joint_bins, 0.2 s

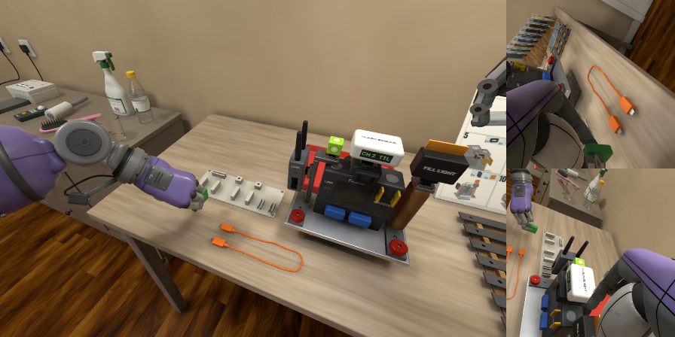R joints 148 82 -75 117 114 -87 3, 393 -279 329, 0 0 -100, 77 64 1, 22, tips 15 21 124, 15 72 125, 6 43 74, -10 40 66. L joints 107 61 -83 108 -65 50 88, 499 127 80, 46 -23 -86, 43 90 -1, 0, tips 15 -35 124, 16 -56 125, 7 -44 63, -10 -42 56. Torso joints 369. Base. Head 0 40. Camera 189 0 438, 77 0 -64, 0 -100 0

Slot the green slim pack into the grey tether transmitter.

128 128 128 128 128 128 128 58 128 128 128 128 128 128 128 128 128 128 128 128 136 114 124 144 106 117 168 0 128 128 128 128 128 128 128 128 128 128 128 128 128 128 128 128 128 128
